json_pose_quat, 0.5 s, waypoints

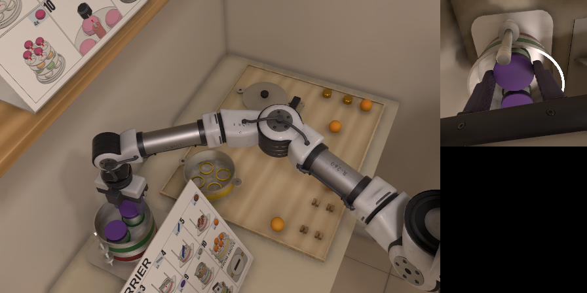R 882 112 973, 0 -1 -100, -98 -21 0, 54. Base. Camera 329 494 1954, 36 -52 -78, -85 -52 -5
{"arm": {"position": [0.882, 0.112, 0.973], "rotation": [0.002, 0.777, -0.630, 0.004], "gripper": 0.054}, "base": [0.000, 0.000, 0.000]}

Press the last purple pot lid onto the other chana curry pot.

{"arm": {"position": [0.882, 0.112, 0.961], "rotation": [0.000, 0.777, -0.630, 0.006], "gripper": 0.044}}
